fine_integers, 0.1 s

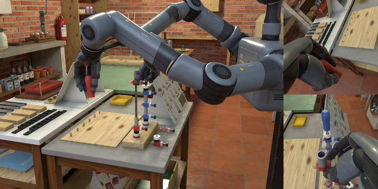R 551 -71 291, 55 -18 -82, -54 -82 -18, 3, tips 17 33 123, 25 60 125, 6 45 63, -14 43 56. L 701 207 342, 0 1 -100, -55 83 0, 15, tips 17 -33 123, 25 -63 124, 6 -65 124, -14 -59 121. Base. Camera 520 1105 586, 2 -96 -29, -100 -2 0
55086,-7111,29061,-28391,9395,-9547,307,1679,3289,12303,2469,6019,12451,560,4471,6309,-1357,4287,5615,70083,20702,34163,-9041,30041,93,1463,1692,-3261,12298,2495,-6286,12427,560,-6462,12445,-1362,-5881,12131,0,0,0

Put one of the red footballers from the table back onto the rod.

55115,-7110,27188,-28386,9390,-9537,0,2197,5192,11614,2364,4167,11665,560,4473,6299,-1341,4243,5653,70124,20686,34143,-9041,30045,98,3,1918,-4551,11902,2495,-5636,12246,560,-5931,12241,-1370,-5873,12134,2,2,0
